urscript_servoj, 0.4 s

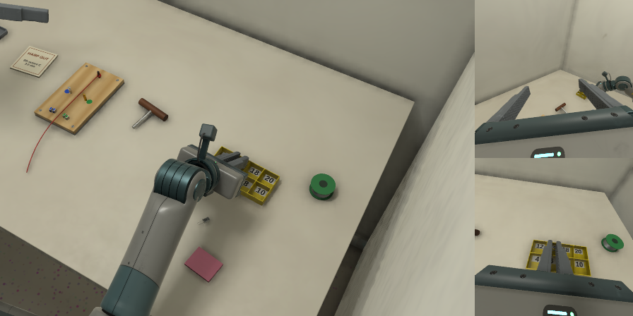R joints 42 5 -39 82 -158 62 10, 799 55 829, 65 41 -65, 53 -85 0, 10. L joints -5 39 34 138 -115 63 14, 539 408 1069, 92 -32 -23, -25 -93 28, 128. Torso joints 690. Camera 503 -480 1702, 28 51 -82, 90 -44 3
servoj([0.7299, 0.0790, -0.6890, 1.4239, -2.7540, 1.0816, 0.1698]) # right
rq_move(235) # right
servoj([-0.0870, 0.6840, 0.5958, 2.4090, -2.0066, 1.0936, 0.2448]) # left
rq_move(0) # left
set_torso([0.690])

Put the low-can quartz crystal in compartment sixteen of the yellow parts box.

servoj([0.7250, 0.0790, -0.6909, 1.4169, -2.7557, 1.0702, 0.1676]) # right
rq_move(240) # right
